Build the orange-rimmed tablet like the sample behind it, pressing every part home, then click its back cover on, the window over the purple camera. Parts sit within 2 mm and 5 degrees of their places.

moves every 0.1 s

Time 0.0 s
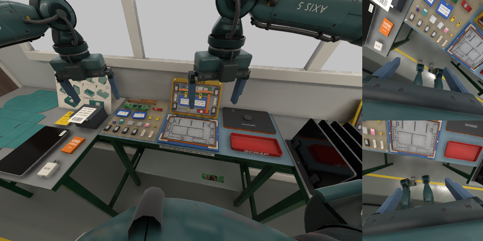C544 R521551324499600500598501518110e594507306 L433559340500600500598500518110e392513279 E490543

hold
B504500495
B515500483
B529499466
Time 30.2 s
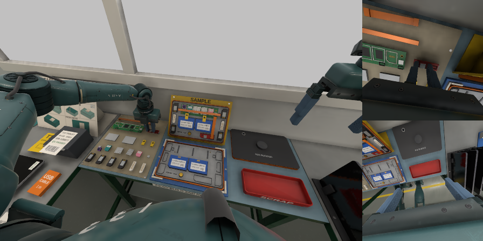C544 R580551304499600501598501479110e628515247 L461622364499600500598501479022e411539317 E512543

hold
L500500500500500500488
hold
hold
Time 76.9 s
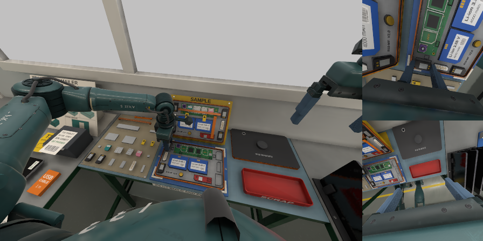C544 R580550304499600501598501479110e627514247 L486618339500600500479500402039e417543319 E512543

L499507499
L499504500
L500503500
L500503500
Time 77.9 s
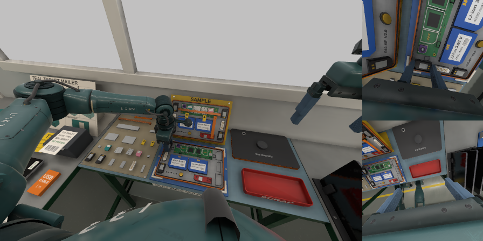C544 R580550304499600501598501479110e627514247 L485620339501600499479499402043e417544319 E512543

hold
L500498500
L500496500
hold
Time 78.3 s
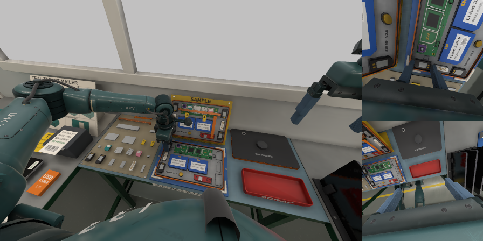C544 R580550304499600501598501479110e627514247 L485619339501600499479499402042e416544319 E512543

hold
L501500500500500501476
hold
hold
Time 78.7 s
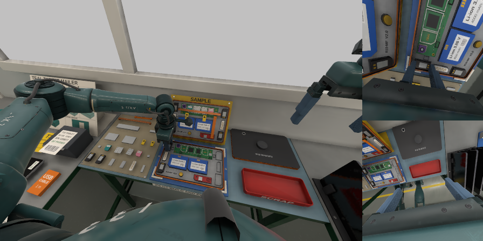C544 R580550304499600501598501479110e627514247 L486619339500600499479499402029e417544319 E512543

hold
hold
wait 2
L500502500
L500503500
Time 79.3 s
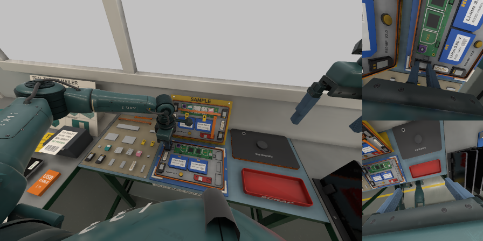C544 R580550304499600501598501479110e627514247 L486620339500600499479499402018e417544319 E512543

L500504500
L500504500
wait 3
L500501500
L500498500e499495500
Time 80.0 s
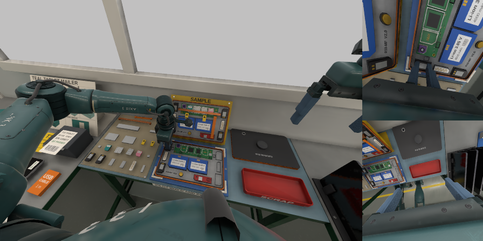C544 R580550304499600501598501479110e627514247 L486620339500600499479499402018e417544319 E512543

L499493499
L497488498
L489487493
L478488486500500500530
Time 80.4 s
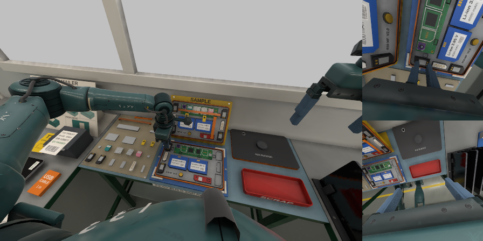C544 R580551304499600501598501479110e627514247 L484617338500600499479499402018e415542318 E512543

L467492478
L461495474
L458498473
L458500473500500500500
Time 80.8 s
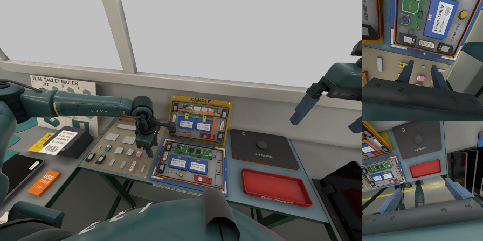C544 R580551304499600501598501479110e628514247 L471614329500600499479499402045e399540309 E512543

L461502474
L466504477
L473506482
L481508488
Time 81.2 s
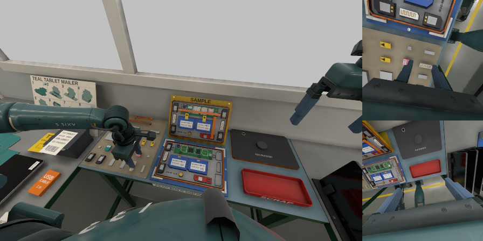C544 R580551304499600501598501479110e628514247 L454615318500600500479500402048e385540297 E512543

L489509493
L496508497
L499505499
hold
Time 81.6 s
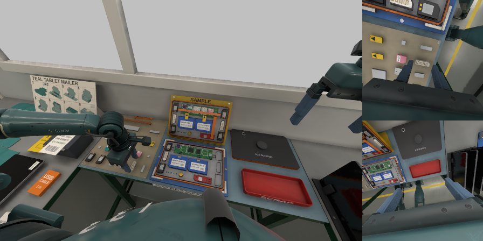C544 R580551304499600501598501479110e628514247 L451618316500600499479499402048e383541294 E512543

hold
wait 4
L500504500
L500508499
L500509499e501500502
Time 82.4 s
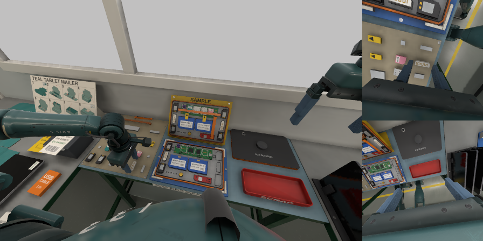C544 R580551304499600501598501479110e628514247 L451620316500600499479499402048e384542294 E512543

L500507500e501499502
L500505501
hold
L500501500
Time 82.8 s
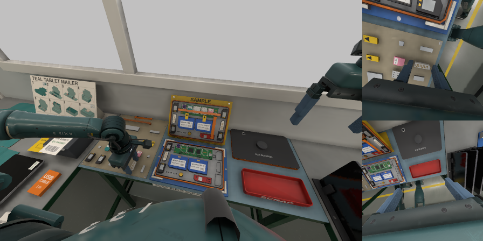C544 R580550304499600501598501479110e628514247 L451622316500600499479499402048e384541295 E512543

L500500500500500500488
hold
hold
hold
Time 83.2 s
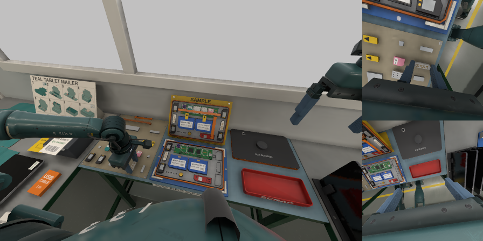C544 R580550304499600501598501479110e628514247 L451622316500600499479499402039e384541295 E512543

hold
L500500500500500500496
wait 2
L500496500
L502491500500503500500
L510485500500511500500
L520482499500520500500
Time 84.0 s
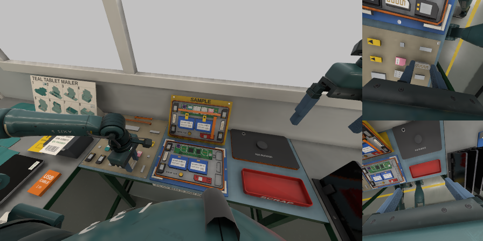C544 R580550304499600501598501479110e628514247 L453619316500600499473499404039e385541296 E512543

L532485500500530500500
L539491499500536500500e532496532
L541495500500539500500
L539497500500539500500
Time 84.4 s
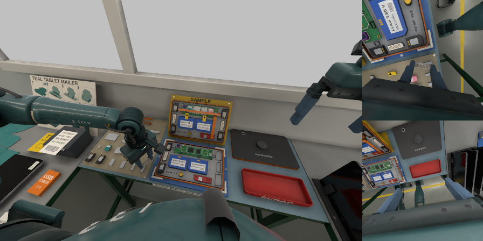C544 R580550304499600501598501479110e627514247 L468614316500600499430499428039e396539308 E512543

L537499500500539499500
L536500499500539499500
L534500499500540500500e534498519
L533500500500540500500e535496517
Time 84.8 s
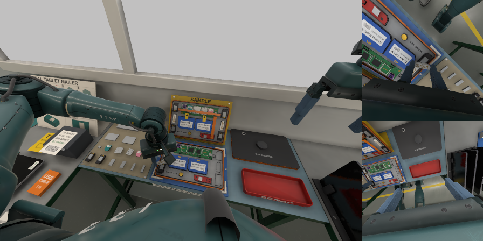C544 R580550304499600501598501479110e628514247 L483614316499600499402499478039e411539317 E512543

L533500500500539500500
L532500499500539500500
L532500499500540499500
L532500499500540499500
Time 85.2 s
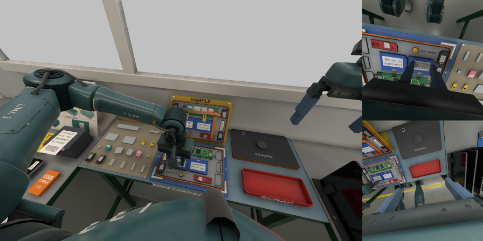C544 R580550304499600501598501479110e627514247 L495614316499600499404499528039e425539322 E512543

L533500500500539500500
L534500500500539500500e535496506
L535500499500540500500
L535500499500540499500
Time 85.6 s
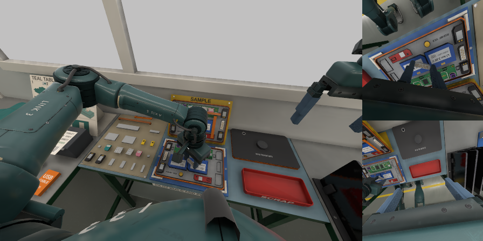C544 R580550304499600501598501479110e627514247 L511614316498600499441500580039e440537325 E512543

L537500499500539499500
L539501500500539499500
L539502500500536500500
L536503499500532500500
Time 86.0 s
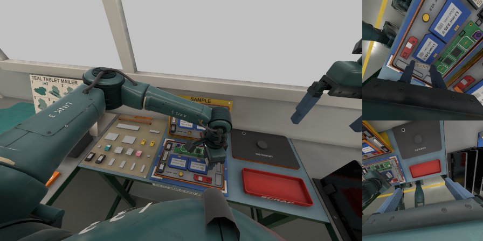C544 R580550304499600501598501479110e627514247 L525614316499600499486500599039e456539324 E512543

L530505499500525499500
L522506500501518499500
L512507500501510499500
L505507500500504500500
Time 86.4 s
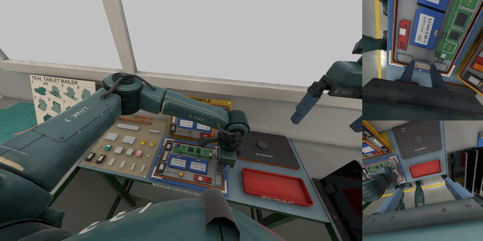C544 R580550304499600501598501479110e627514247 L536616315499600500520500598039e465541322 E512543

L501504500500501500500
L500501500
hold
hold
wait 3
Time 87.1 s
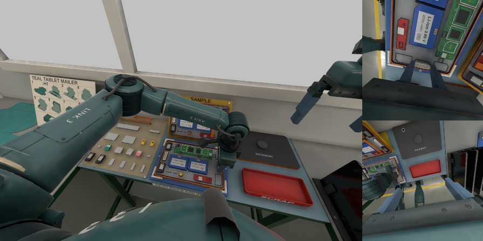C544 R580550304499600501598501479110e627514247 L537617315499600500521500598039e466542322 E512543

L499503500
L499506500
L499507500
L500505500
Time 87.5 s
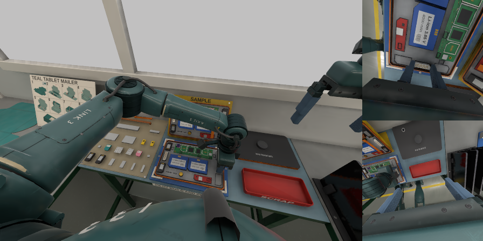C544 R580550304499600501598501479110e627514247 L536619315499600500521500598039e466543322 E512543

L500505500
L500505500
L500505500
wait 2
L500502500
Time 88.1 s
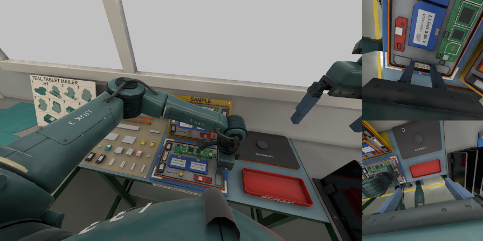C544 R580550304499600501598501479110e628514247 L537621315499600500521500598039e466544322 E512543

L500501500500500500510
L500500500500500500503
L499499500
L499494500
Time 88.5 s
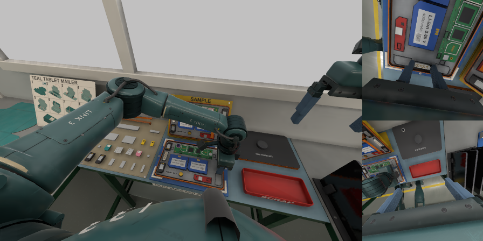C544 R580550304499600501598501479110e627514247 L536620315499600500521500598042e466543322 E512543

L497488500
L486485501
L472484502500500500506
L456488504
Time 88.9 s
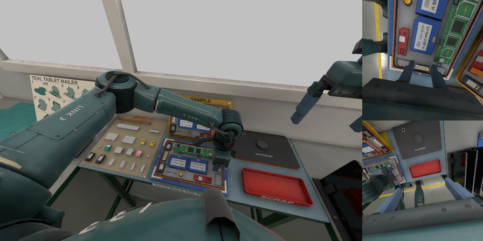C544 R580550304499600501598501479110e627514247 L532616316499600501521500598042e459540323 E512543

L446493504
L442498504e444489502
L442499505
L442500505
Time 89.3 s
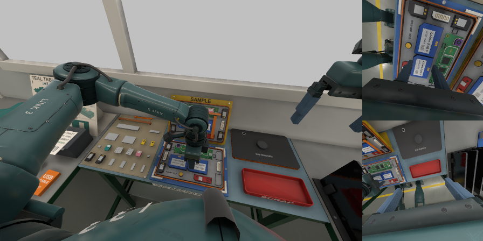C544 R580550304499600501598501479110e627514247 L507613317500600501521500598048e436535324 E512543

L441501504
L441501504
L442500504
L442500504e448493474
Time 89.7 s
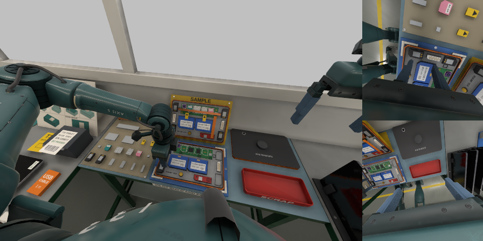C544 R580550304499600501598501479110e627514247 L485613319500600500521500598048e412534317 E512543

L442500505e450495469
L441500505e449497463
L441501504499500501500
L442499504
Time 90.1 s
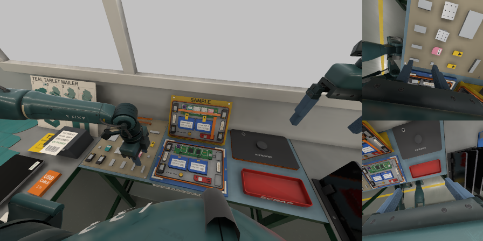C544 R580551304499600501598501479110e628514247 L461614320500600500521500598048e390534302 E512543

L442500504
L441500505
L442501505
L446502504
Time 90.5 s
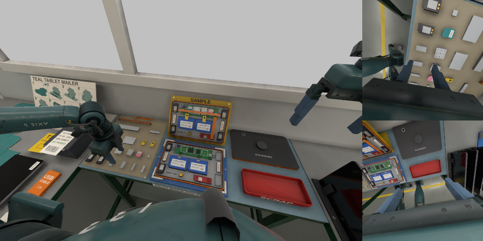C544 R580551304499600501598501479110e628514247 L433614322500600499521501598048e376536282 E512543

L452504504
L463506503
L474508502
L486508501
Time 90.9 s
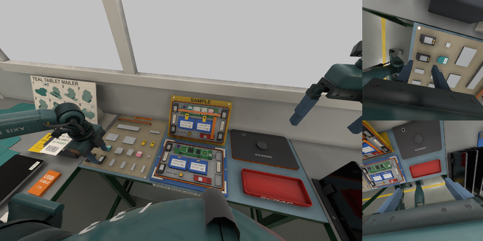C544 R580551304499600501598501479110e628514247 L417616324500600499521501598048e371537271 E512543

L494508500
L498505500
hold
hold
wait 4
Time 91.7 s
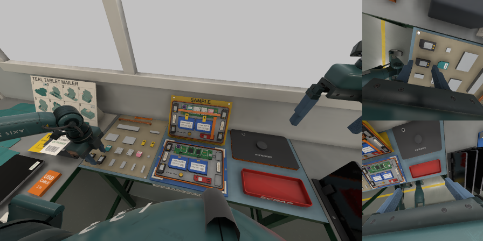C544 R580551304499600501598501479110e628514247 L416619324499600499521501598048e371537271 E512543

L501505500
L501509500
L500509500
L500507500
